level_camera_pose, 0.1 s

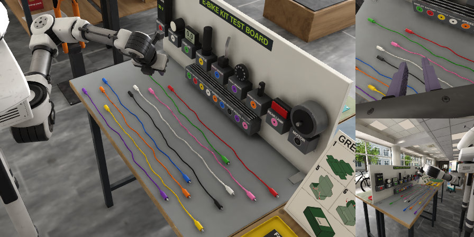R -72 815 1165, 20 81 55, 94 -1 -34, 25. Base. Camera 1036, 0 67 75, 100 0 0
R482704541520581555594499466025 B500500500

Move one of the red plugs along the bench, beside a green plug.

R483711548510582556599499483025
